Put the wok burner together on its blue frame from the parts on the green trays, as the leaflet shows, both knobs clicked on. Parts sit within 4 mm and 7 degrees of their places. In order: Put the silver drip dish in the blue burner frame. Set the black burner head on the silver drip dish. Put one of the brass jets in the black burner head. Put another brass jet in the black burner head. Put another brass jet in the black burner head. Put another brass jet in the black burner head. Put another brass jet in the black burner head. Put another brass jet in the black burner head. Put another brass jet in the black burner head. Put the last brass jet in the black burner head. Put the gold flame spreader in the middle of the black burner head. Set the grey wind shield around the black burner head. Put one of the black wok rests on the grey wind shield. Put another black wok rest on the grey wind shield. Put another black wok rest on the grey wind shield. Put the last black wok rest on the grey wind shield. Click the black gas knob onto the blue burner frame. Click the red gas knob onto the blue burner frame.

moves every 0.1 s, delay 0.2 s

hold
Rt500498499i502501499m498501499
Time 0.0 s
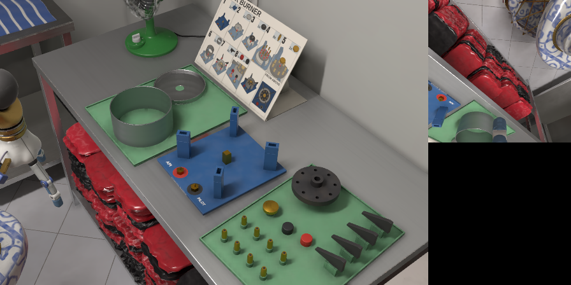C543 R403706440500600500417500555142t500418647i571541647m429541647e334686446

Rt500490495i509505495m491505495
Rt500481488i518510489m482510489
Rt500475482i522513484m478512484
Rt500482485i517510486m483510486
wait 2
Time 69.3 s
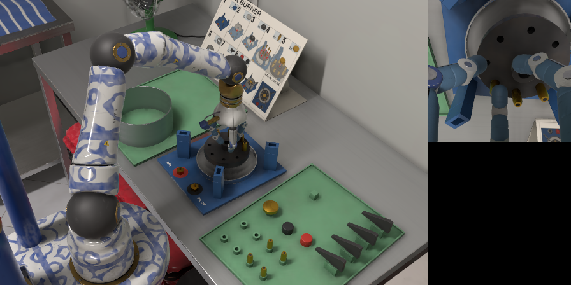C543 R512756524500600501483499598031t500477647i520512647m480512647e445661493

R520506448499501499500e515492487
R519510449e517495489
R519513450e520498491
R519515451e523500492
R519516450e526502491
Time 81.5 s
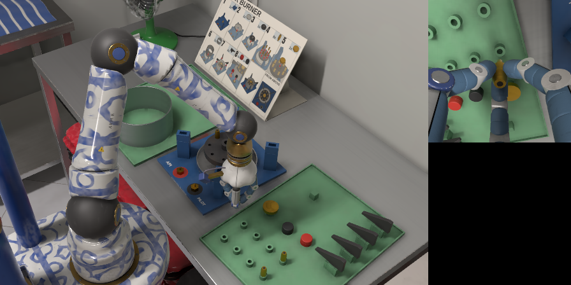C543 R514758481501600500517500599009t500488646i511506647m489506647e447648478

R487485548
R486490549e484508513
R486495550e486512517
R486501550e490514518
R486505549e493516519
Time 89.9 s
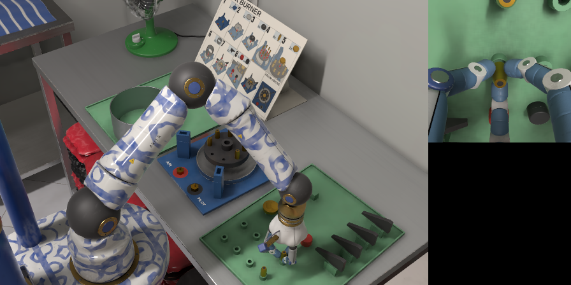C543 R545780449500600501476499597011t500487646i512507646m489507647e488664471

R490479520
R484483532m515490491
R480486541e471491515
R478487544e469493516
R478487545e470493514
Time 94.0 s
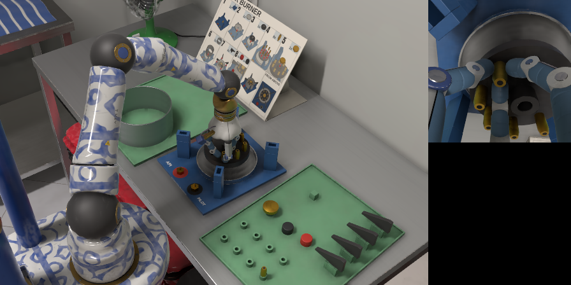C543 R508766525500600501475499597016t500484646i514508646m487508647e445662494

hold
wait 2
R500492499
R500483499t500497500i503501500m497501500
R501477495500499500500
R503477489
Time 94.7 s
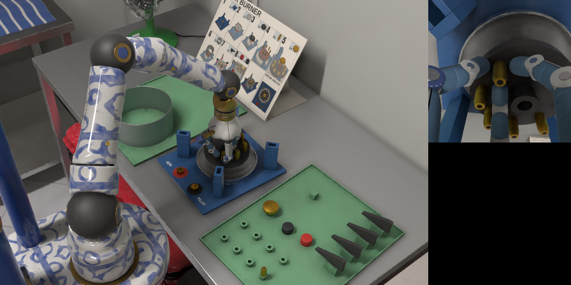C543 R508765525500600501475499597024t500480646i517510647m483510647e445661494

R507483476499498500500e500487487
R511491463499497500500e504487486
R514497454500497500500e508487483
R514500450500496500500
R514503449499496500500
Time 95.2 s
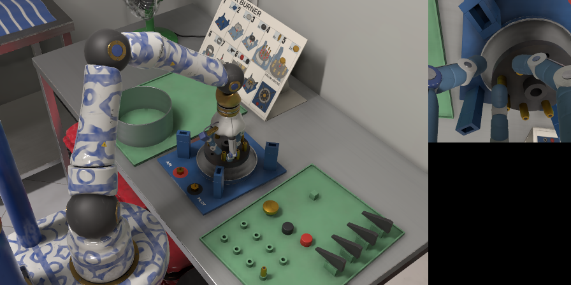C543 R511756512500600501472499596030t500477646i520511647m480511647e446653485

R514506450499496500500
R514509451499496500500e516494488
R514510450499497500500e517497490
R514511451500497500500e519499490
R514512451500496500500
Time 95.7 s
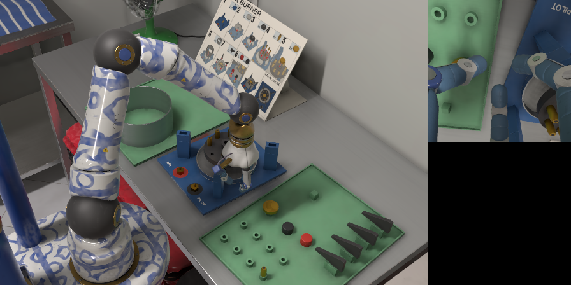C543 R518759488500600501465499594030t500477646i520511647m480511647e452649477

R514513451499496499500
R514513451499497499500
R513512451499497500500
R513512451499497500500e527506488
R513511456499497499500e525507489
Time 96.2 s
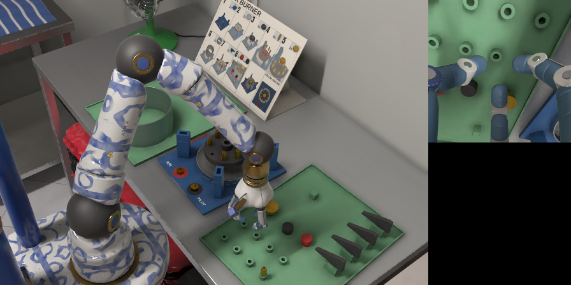C543 R525765462500600501459499591030t500477646i520511647m480511647e465649470

R511510462500497499500e523506489
R508507472500498500500e517505490
R505505481499499500500e510503493
R502502492e504502497
Re501500500
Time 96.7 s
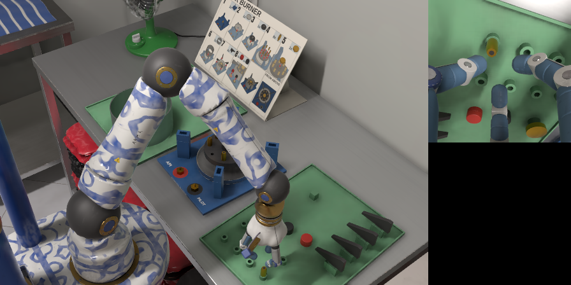C543 R531771440500600501454499589030t500477646i520511647m480511647e477652463

hold
R500500500
R500501499
R499506499
R499511500
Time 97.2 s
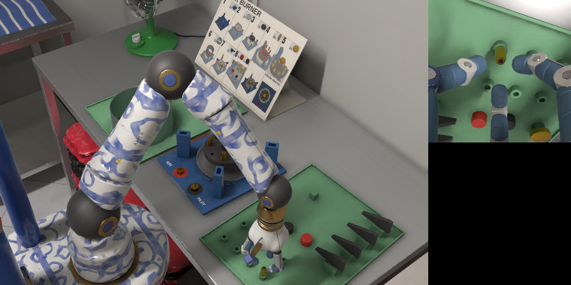C543 R531771438500600500454500589030t500477646i520511647m480511647e479652463

R499516500
R499519500t500502500i497499500m503499500
R499517500t500504500i495497500m505498500
R500513500t500504500
Rt500504500i495497500m505497500
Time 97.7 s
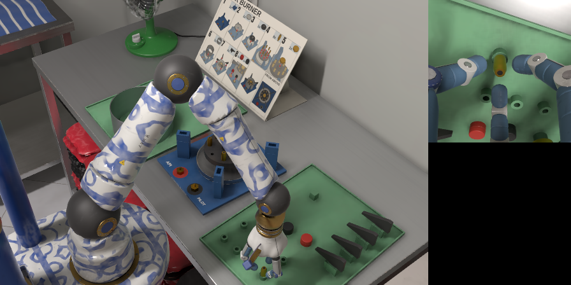C543 R531778438500600500454500589029t500477646i520511647m480511647e483655463

R500502500t500504500i495497500m505497500
Rt500504500i495497500m505497500
Rt500504501i495497500m505497500
Rt500504500m501499499
Rt500505500i499500499
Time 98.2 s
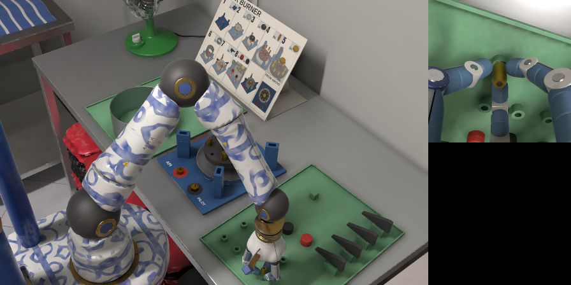C543 R531782438500600500454500589015t500484646i513507647m487508647e485657462

R500499500t500505497i491495495m509495495
R500494500t500511494i484490490m517490490e496498502
R500487501t500515491i478486485m523487485e491495503
R498479505i479488485m521488486e484490503
R496475511i479489486m521489487e478487503
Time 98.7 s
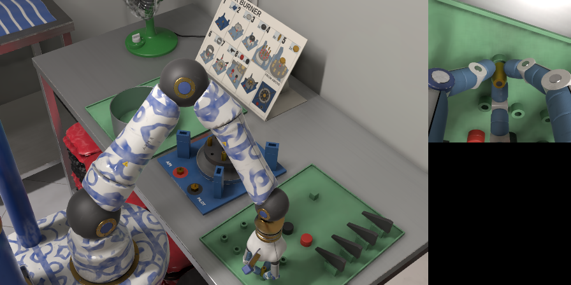C543 R531780438500600500454500589010t500486646i511506647m489506646e483655463

R491476525e473487507
R487480538e470488512
R484482546e468490514
R483483547e468492512
R483483548e469493509
